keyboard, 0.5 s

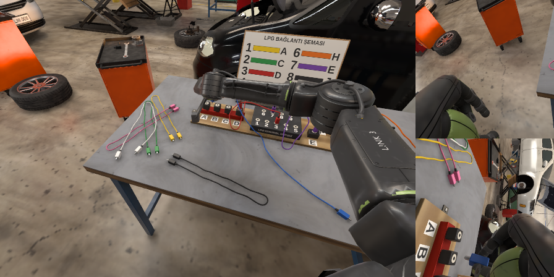R 19 410 631, 45 71 55, -74 -5 67, 1, tips 17 36 124, 16 58 125, 7 45 63, -10 43 56, -22 42 51. L -513 342 257, 15 99 7, 45 0 -89, 12, tips 15 -28 124, 15 -65 125, 6 -44 74, -10 -40 66, -21 -39 60. Base. Head -16 45. Camera 1376, 0 71 70, 100 0 0

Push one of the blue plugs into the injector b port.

R> d15 f35 w52 i6 q8 l4 x1
